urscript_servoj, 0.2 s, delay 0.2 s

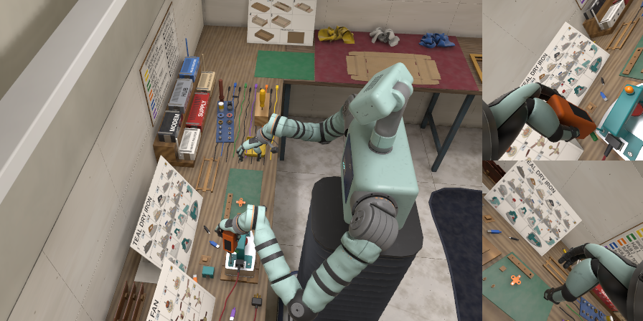R joints 12 30 -13 131 59 -120 73, 394 -230 271, 0 0 -100, 100 0 0, 52, tips 12 7 105, 20 71 106, 5 71 105. L joints 29 33 -36 118 56 -104 71, 432 119 249, 0 1 -100, -96 27 0, 36, tips 12 -10 104, 20 -58 105, 6 -59 104. Torso joints 401. Base. Camera 289 884 1487, 8 -67 -74, -99 -11 -1
servoj([0.2097, 0.5323, -0.2273, 2.2897, 1.0347, -2.0945, 1.2691]) # right
rq_move(92) # right
set_thumb([0.012, 0.007, 0.105]) # right
set_index([0.020, 0.071, 0.106]) # right
set_middle([0.005, 0.071, 0.105]) # right
servoj([0.5116, 0.5805, -0.6310, 2.0622, 0.9812, -1.8066, 1.2472]) # left
rq_move(141) # left
set_thumb([0.012, -0.010, 0.104]) # left
set_index([0.020, -0.058, 0.105]) # left
set_middle([0.006, -0.059, 0.104]) # left
set_torso([0.401])
set_base([0.000, 0.000, 0.0000])

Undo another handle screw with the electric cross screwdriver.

servoj([0.2135, 0.5312, -0.2279, 2.2866, 1.0363, -2.0968, 1.2701]) # right
set_thumb([0.012, 0.007, 0.104]) # right
set_index([0.020, 0.072, 0.105]) # right
set_middle([0.005, 0.072, 0.105]) # right
servoj([0.5040, 0.5794, -0.6376, 2.0500, 0.9678, -1.7899, 1.2378]) # left
rq_move(188) # left
set_thumb([0.016, -0.039, 0.098]) # left
set_index([0.019, -0.046, 0.102]) # left
set_middle([0.004, -0.047, 0.101]) # left
